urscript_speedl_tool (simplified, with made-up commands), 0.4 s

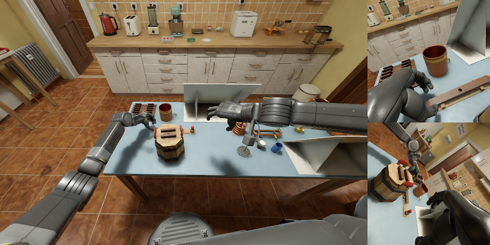R 146 420 376, -5 94 34, -81 -23 53, 73, tips 15 2 124, 24 91 125, 7 91 125, -10 40 66, -22 39 59. L -185 615 531, 41 91 3, -3 5 -100, 33, tips 15 -23 124, 24 -71 125, 7 -71 126, -10 -40 66, -22 -39 60. Base. Head -8 48. Camera 671, 0 74 67, 100 0 0

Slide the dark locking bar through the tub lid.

right: speedl(in_tool([-0.001, 0.000, 0.000, 0.00, 0.01, -0.01]), a=5)
right: rq_move(60)
right: set_thumb([0.000, 0.000, 0.000])
right: set_index([0.000, 0.000, 0.000])
right: set_middle([0.000, 0.000, 0.000])
right: set_ring([0.000, 0.000, 0.000])
right: set_little([0.000, 0.000, 0.000])
left: speedl(in_tool([-0.003, -0.001, 0.005, -0.01, 0.01, 0.00]), a=5)
left: rq_move(166)
left: set_thumb([0.000, 0.000, 0.000])
left: set_index([0.000, 0.000, 0.000])
left: set_middle([0.000, 0.000, 0.000])
left: set_ring([0.000, 0.000, 0.000])
left: set_little([0.000, 0.000, 0.000])
set_base([0.000, 0.000, 0.000])
set_head([0.00, 0.00])
